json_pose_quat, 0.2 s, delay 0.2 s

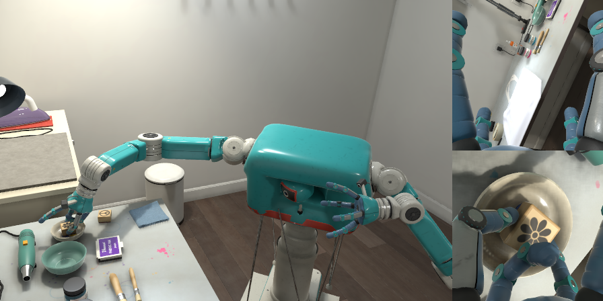R 550 -663 33, 35 -32 -88, -70 -72 -1, 37, tips 0 -21 122, 85 0 117, 0 30 127, 17 0 79. L 377 109 207, 33 -94 -9, -91 -29 -29, 126, tips 0 73 123, 73 0 123, 0 -73 123, -73 0 123. Camera 1350 125 807, -86 -29 -42, -35 94 5
{"right": {"position": [0.550, -0.663, 0.033], "rotation": [0.086, 0.897, -0.367, 0.229], "gripper": 0.037, "thumb": [0.000, -0.021, 0.122], "index": [0.085, 0.000, 0.117], "middle": [0.000, 0.030, 0.127], "ring": [0.017, 0.000, 0.079]}, "left": {"position": [0.377, 0.109, 0.207], "rotation": [0.303, 0.533, -0.512, 0.601], "gripper": 0.126, "thumb": [0.000, 0.073, 0.123], "index": [0.073, 0.000, 0.123], "middle": [0.000, -0.073, 0.123], "ring": [-0.073, 0.000, 0.123]}}

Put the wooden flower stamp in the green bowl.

{"right": {"position": [0.550, -0.663, 0.049], "rotation": [0.086, 0.898, -0.367, 0.229], "gripper": 0.022, "thumb": [0.000, -0.014, 0.119], "middle": [0.000, 0.022, 0.125]}}
